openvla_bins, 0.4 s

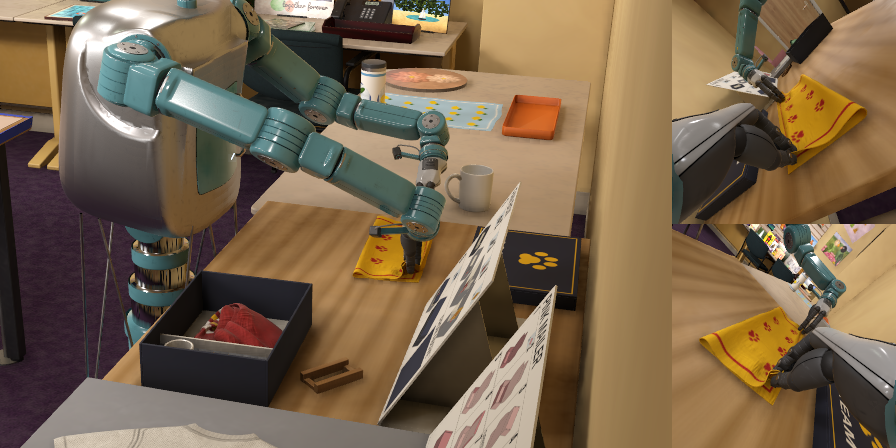R 148 80 2033, -1 83 55, 9 -55 83, 0, tips 15 40 126, 22 54 126, 4 54 127. L 198 -9 2261, 2 100 9, 11 -9 99, 0, tips 14 -39 125, 22 -49 125, 4 -49 126. Base. Camera 865, 2 -93 -38

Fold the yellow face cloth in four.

129 129 129 128 128 128 0 128 121 130 128 132 129 128 133 129 129 130 129 128 128 128 0 128 134 129 129 122 129 128 123 128 128 128 128
